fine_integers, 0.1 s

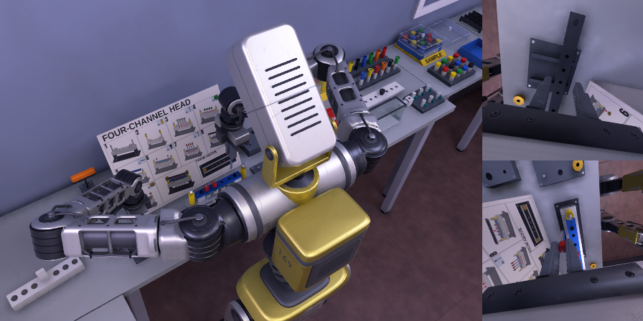R 372 -52 203, 0 0 -100, -100 -3 0, 12. L 365 272 68, 0 0 -100, 100 3 0, 38. Base. Camera -383 428 1216, 54 -37 -76, -53 -84 3
37248,-5205,20262,-22576,21844,-39,1231,36506,27174,6776,-21874,-22542,21,3805,0,0,0

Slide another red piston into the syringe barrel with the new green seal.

35579,-1889,20767,-22542,21832,17,41,36499,27174,6767,-21877,-22544,26,3805,8,0,0
